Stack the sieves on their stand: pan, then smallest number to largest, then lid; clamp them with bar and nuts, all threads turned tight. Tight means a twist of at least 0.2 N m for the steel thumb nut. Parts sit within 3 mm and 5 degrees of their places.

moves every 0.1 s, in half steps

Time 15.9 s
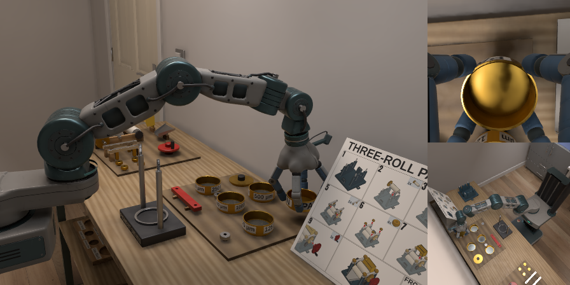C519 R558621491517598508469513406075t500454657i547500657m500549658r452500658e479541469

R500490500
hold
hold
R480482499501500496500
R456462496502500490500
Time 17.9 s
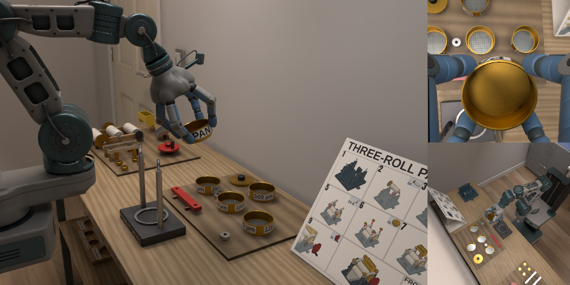C519 R485572486544589512478523405075t500454657i546500657m500549658r452500658e389510457

R393494496490498523500
R395506496490498525500
R403520495491498527500
R425540497496498524500
R454554498499500520500
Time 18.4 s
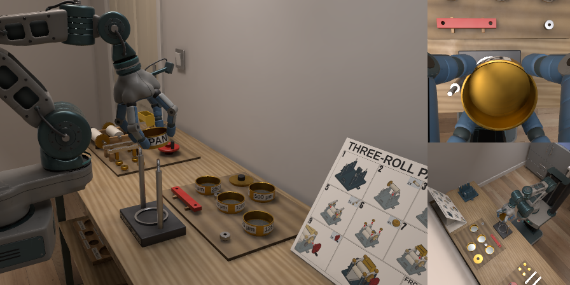C519 R461578485527596507477514404075t500454657i546500657m500549658r452500658e376518454

R478548498500500514500
R492534499500500510500
R498516500
hold
R500500500
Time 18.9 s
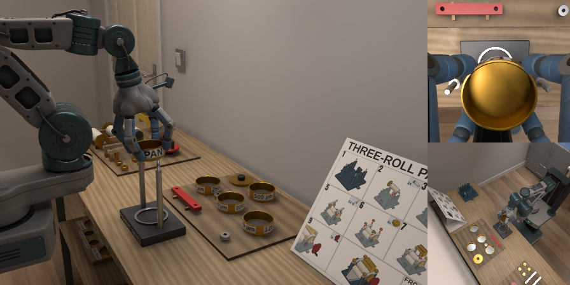C519 R459584485521597507476512404075t500454657i546500657m500549658r452500658e378517454

hold
hold
R500506500
R500514500
R502518500e493492541
R502518500500498502500e482484592
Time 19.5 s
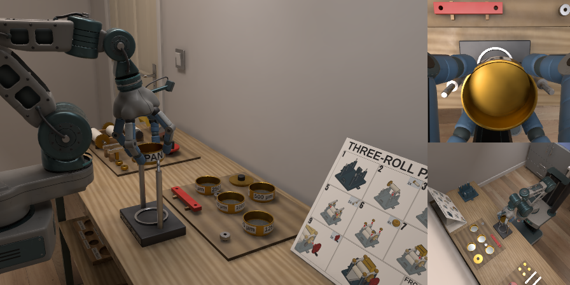C519 R459586485521598507476512404075t500454657i546500657m500549658r452500658e377516457

R498518502e485482601
R498518500502500500500e494484572
R500524498e504480558
R500542498502500502500e522470563
R500558502501500504500e539464555
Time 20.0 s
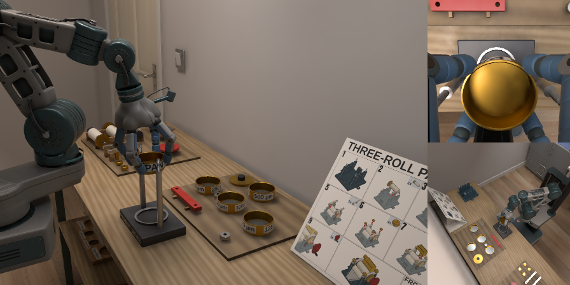C519 R459594485519598508476513404075t500454657i546500657m500549658r452500658e378510478

R500566500501500504500e551468535
R501578496501500504500e561474521
R500588498e571482510
R498588500e571490502
R498576500e563500499
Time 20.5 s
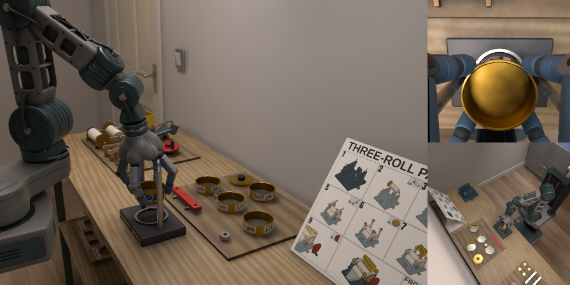C519 R459613485515598510476513404075t500454657i546500657m500549658r452500658e395504483

R500554500e547506498
R500534500e529506499
R500516498e514502498
Re504502501
hold
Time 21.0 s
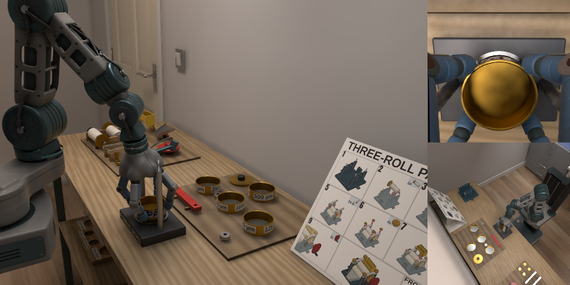C519 R459624485516598509476513404075t500454657i546500657m500549658r452500658e403505482

hold
R500500500
hold
R500506500
R500514500
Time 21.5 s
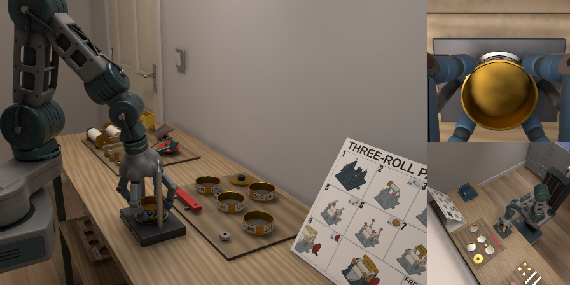C519 R459625485516598509476513404075t500454657i546500657m500549658r452500658e403505483

R500516500
R500512500
hold
hold
Rt500512497i482500495m500481495r518500495e493506503
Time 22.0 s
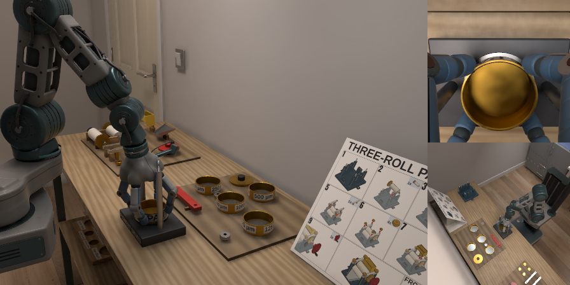C519 R459627485516598509476513404075t500454657i547500657m500549658r452500658e405505482

R500500500t500504499i494500499m500494499r506500499
Rt500499500i501500500m500501500r499500500
Rt500497500i503500500m500503500r497500500
R500498500t500495500i505500500m500505500r495500500
R500492500t500482500i517500500m500517500r484500500
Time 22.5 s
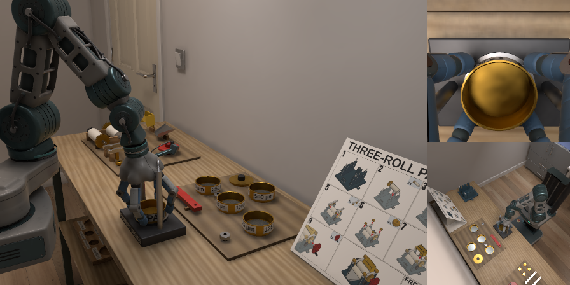C519 R459627485516598509476513404080t500452657i549500657m500551658r449500658e404506482

R500470500t500482500i517500500r483500500e467498504
R500444500t500487500i513500500m500511500r488500500e444500505
R500418500t500496500r496500500
R498400500
R502392498498500498500
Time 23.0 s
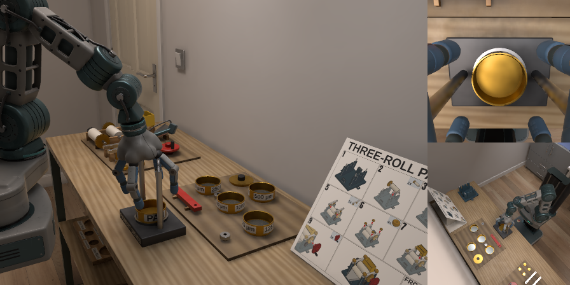C519 R459613485517598509476513404113t500434658i566500658m500566658r434500658e390504484

R502390500497500495500
R498390502497500491500
R504392501496502489500
R525400498495504485500
R549416496495506481500
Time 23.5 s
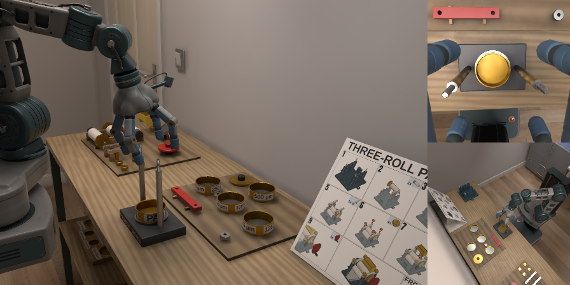C519 R461582485526596506476512404113t500434658i566500658m500566658r434500658e373504486

R579450491498508479500
R599480489498510477500
R608504488500510478500
R607516490502510478500
R606530488503510480500
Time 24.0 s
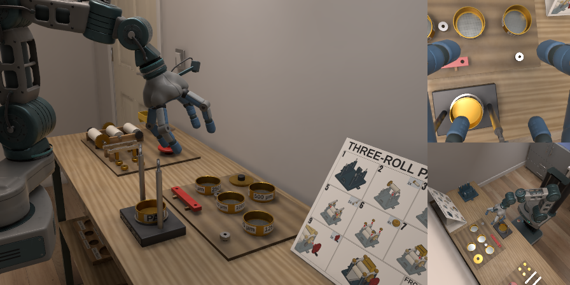C519 R486576482544590502470516406113t500434658i566500658m500566658r434500658e386504485

R603542489505510485500
R597556490508510491500
R589566491509510495500
R581576490510510500500
R573584490511508504500
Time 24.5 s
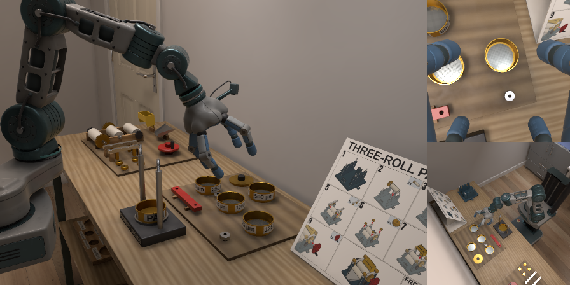C519 R510591480549587503462524410113t500434658i566500658m500566658r434500658e412507482

R568590492513508508500
R564590493513508508500e599546481
R556580495511508508500
R543568495509508508500
R533550496
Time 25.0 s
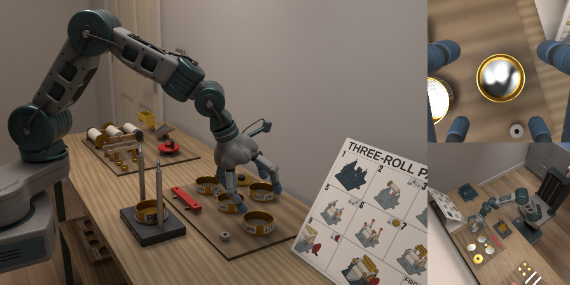C519 R525612478542591508454528416113t500434658i566500658m500566658r434500658e436517478

R523534496504502503500
R510516500
hold
hold
hold
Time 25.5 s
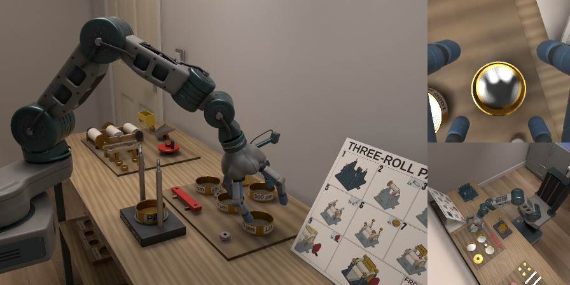C519 R528617478540591509452529417113t500434658i566500658m500566658r434500658e441520477

R500516500498500510500t500505500i496500500m500496500r504500500
R502532500497500520500
R504544499496502524500t500505500i496500500m500496500r504500500
R502546500494500523500t500505500i495500500m500496500r504500500
R500542500495500519500t500505500i495500500m500495500r504500500
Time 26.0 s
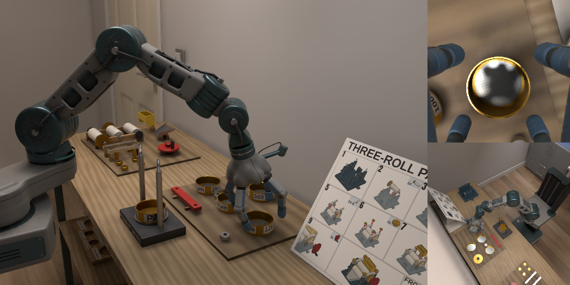C519 R528625478526596506448519416103t500440658i562500658m500562658r438500658e450525477

R502536500497500516500t500505500i495500500r504500500
R502524500t500505500i495500500m500495500r505500500
R502514500500500502500t500505500i495500500m500495500r505500500
R498506500t500505500i495500500m500495500r505500500
Rt500505500i495500500m500495500r505500500
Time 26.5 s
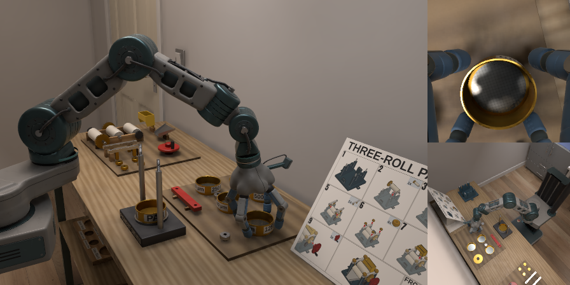C519 R528631478519598504447514416088t500448658i555500658m500555658r445500658e455529477

R500500500t500505500i495500500m500495500r505500500
Rt500505500i495500500m500495500r505500500
Rt500505500i495500500m500495500r505500500
Rt500505500i495500500m500495500r506500500
Rt500500499i494500500m500499500r506500500
Rt500505498i493500498m500492498r507500498
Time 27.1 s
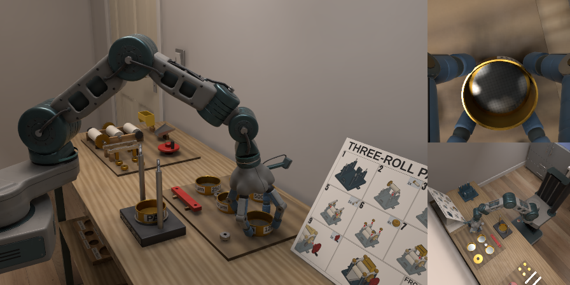C519 R528631478519598504447514416078t500453658i548500658m500550658r451500658e455529477

R500498500t500511497i484500496m500483496r516500496
R500490500t500517496i475500493m500474493r525500493
R500476500
R500460500i476500493r524500493
R500450500
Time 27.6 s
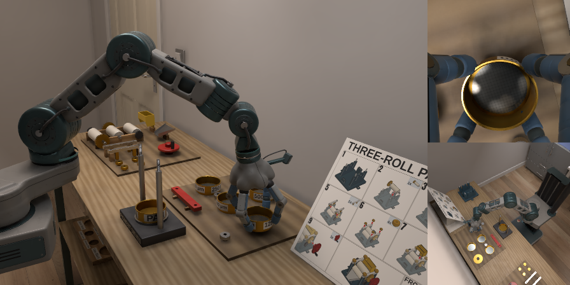C519 R528627478519598504447514416074t500455657i547500657m500549657r453500658e453527477

R500450500
R500462500
R500480500
hold
hold
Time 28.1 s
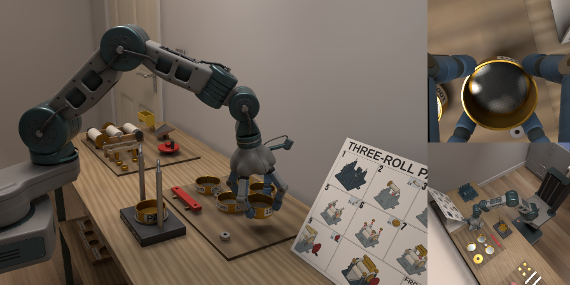C519 R528619478519598504447514416074t500455657i547500657m500549657r453500657e451524477

R486476502499498496500
R471450503496494489500
R455426504495492481500
R446414505494492479500
R442406504494490479500
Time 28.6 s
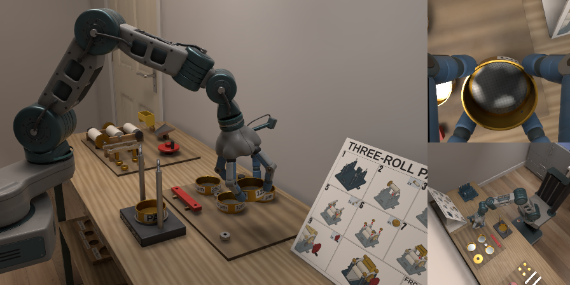C519 R520605479531595502453517413074t500455657i547500657m500549657r453500657e434514480

R442406506494490479500
R440408508493490481500
R436412507491490482500
R426420507492490488500
R417430508493490495500
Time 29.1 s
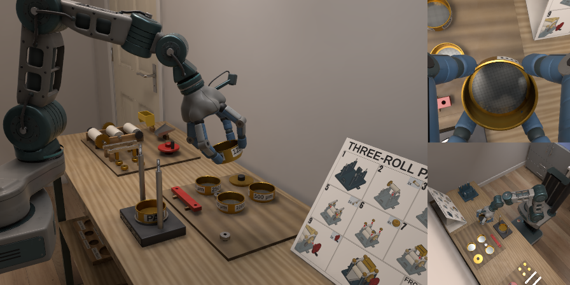C519 R504581480547588500465519408074t500455657i547500657m500549657r453500657e403505483

R409444509496490501500
R401458509497490508500
R397474511497490516500
R395488510499490520500
R397502511502490525500
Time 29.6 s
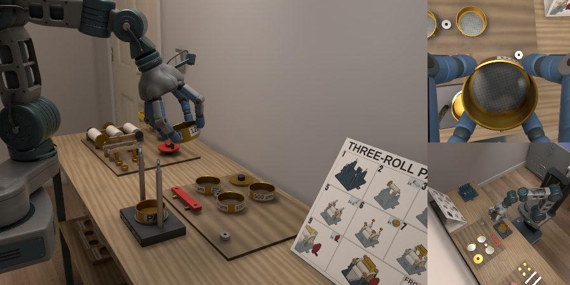C519 R478572483541591502473514405074t500455657i547500657m500549657r453500657e379504485

R399518509501492527500
R421550509503492527500
R446580507506494525500
R475600502504498521500
R494606499505498515500
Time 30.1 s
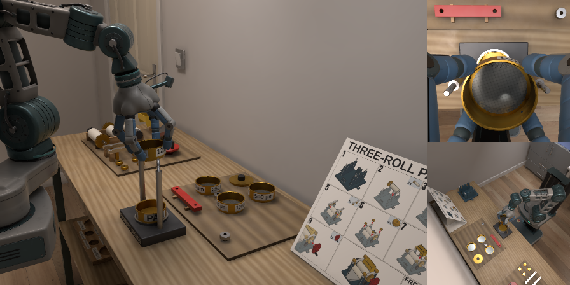C519 R459587485521597507476512404074t500455657i547500657m500549657r453500657e376505486

R500606500504498511500
R500602500505500509500
R500592500
R500578498
R500556498
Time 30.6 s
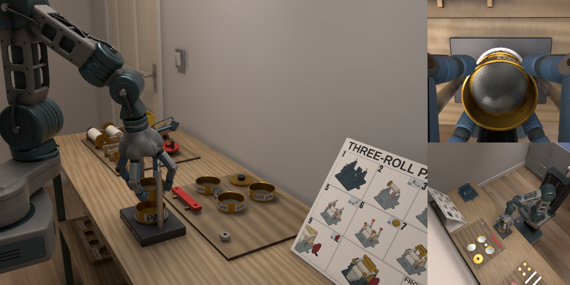C519 R459613485514598510476513404074t500455657i547500657m500549657r453500657e393504484

R500536500
R500516500
Re498506502
hold
hold
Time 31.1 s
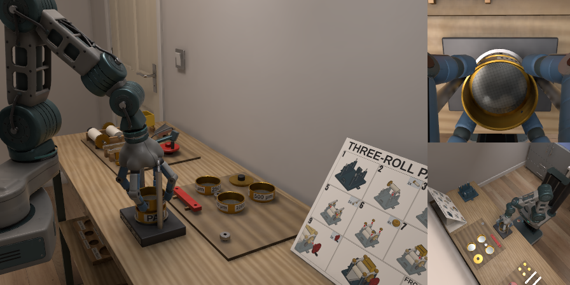C519 R459618485515598510475513404074t500455657i547500657m500549657r453500657e396505483

R502508500
R502516500498500498500
R500516500
R498512500
hold
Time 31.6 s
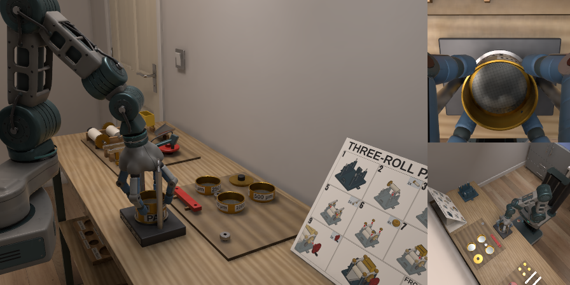C519 R459621485516598509476513404074t500455657i547500657m500549657r453500657e398505483

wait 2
Rt500511497i482500495m500481495r518500495
R500500500t500504499i494500499m500494499r506500499
R502498500t500499500i501500500m500501500r499500500
Rt500497500i503500500m500503500r497500500
Rt500495500i505500500m500505500r495500500
R500492500t500482500i517500500m500517500r483500500
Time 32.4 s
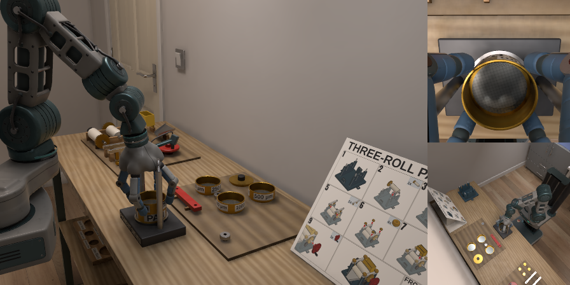C519 R459621485516598509476513404081t500451657i550500657m500552657r449500658e398505483

R500470500t500482501i517500500
R500446500i513500500m500511500
R498420500t500496500i505500500
R500402500498500500500r499500500
R500392500497500495500e434498509
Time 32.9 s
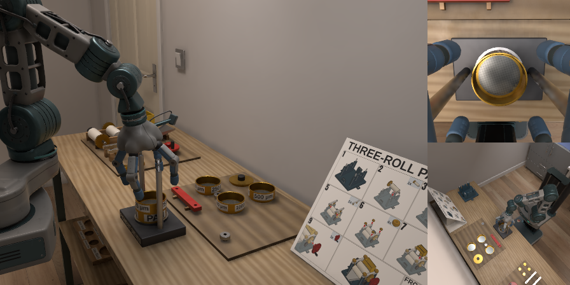C519 R459604485517598509476513404112t500434658i566500658m500566658r434500658e386504485

R500392502497500491500
R503394505496500487500
R509400516496500485500e453502502
R527420541501502482500e472498497
R546450563506502477500e491496492
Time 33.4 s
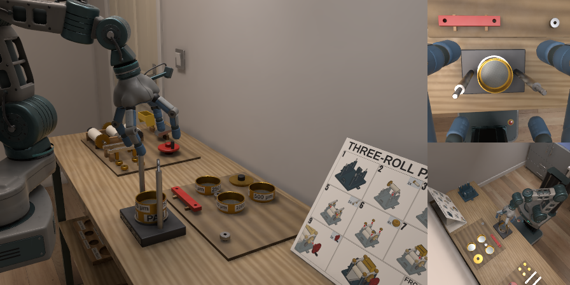C519 R462578489529595507477514404112t500434657i566500658m500566658r434500658e372505486

R557484579510502475500
R562508586510500477500
R563528584512500480500
R561540582511500482500
R556554577510500488500
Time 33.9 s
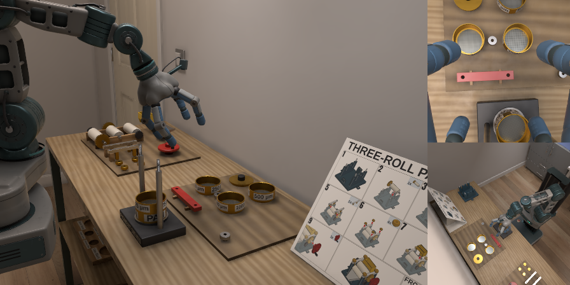C519 R476579508545588513479525406112t500434657i566500658m500566658r434500658e380504485

R551566570510500492500
R546578561509500497500
R541584554508500501500
R538590549508500503500
R535592547505500505500
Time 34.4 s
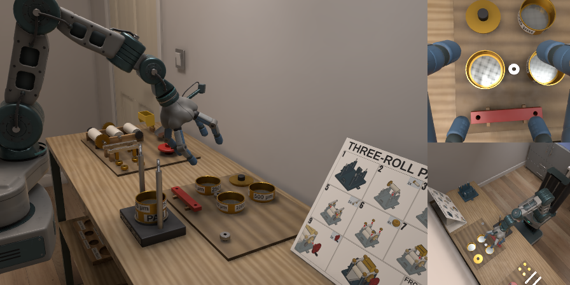C519 R490600526547586520479532408112t500434657i566500658m500566658r434500658e401507492

R528582539505500505500e570536530
R525570533
R516550523504498503500
R511534516
R507516507502500500500
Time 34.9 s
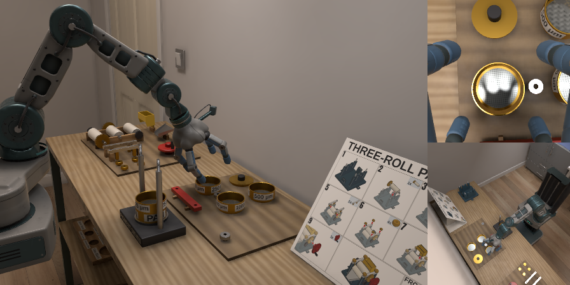C519 R495616534543588522478534409112t500434657i566500658m500566658r434500658e415514498

hold
R500500500
hold
hold
hold
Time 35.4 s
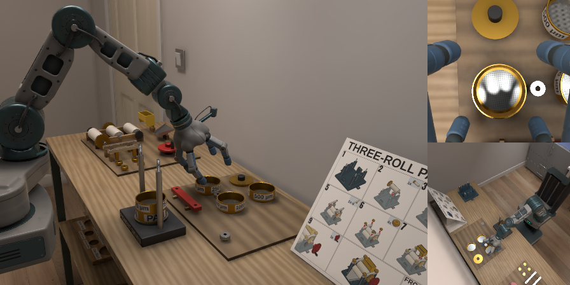C519 R495617534543587522478534409112t500434657i566500658m500566658r434500658e415515498

R502516500494500513500t500505500i496500500m500496500r504500500
R504532501488500524500
R504544501485500530500t500505500i496500500m500496500r504500500
R502546500485500528500t500505500i496500500m500495500r505500500
R502542500488500524500t500505500i495500500m500495500r505500500
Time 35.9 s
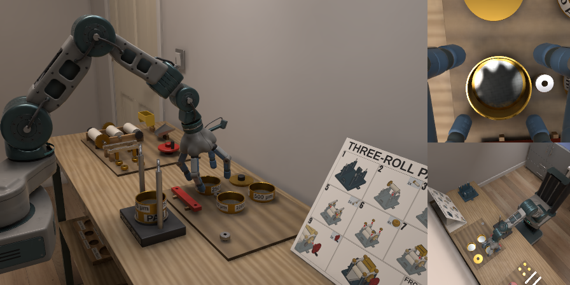C519 R495627534524596512472518406100t500441657i561500658m500561658r440500658e425520502

R504534501491500519500t500505500m500495500r505500500
R502524500496500511500t500505500i495500500m500495500r505500500
R500516500t500505500i495500500m500495500r505500500
R498508500500500500500t500505500i495500500m500495500r505500500
Rt500505500i495500500m500495500r505500500
